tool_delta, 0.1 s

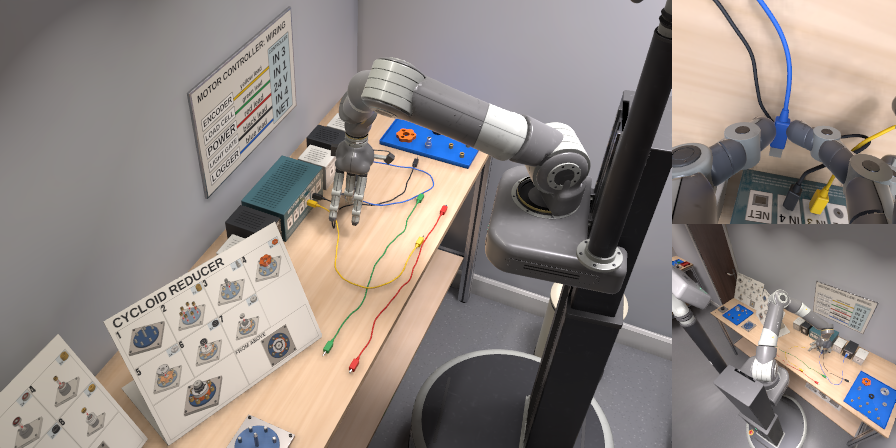R 30 1286 1524, -5 100 -1, -23 -2 -97, 8, tips 0 -19 175, 30 97 176, 0 12 177, -30 103 173. Camera 1346, -1 68 74, 100 1 0

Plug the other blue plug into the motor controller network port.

R482498503500499503492t500518493i500500500m500474487r500505497
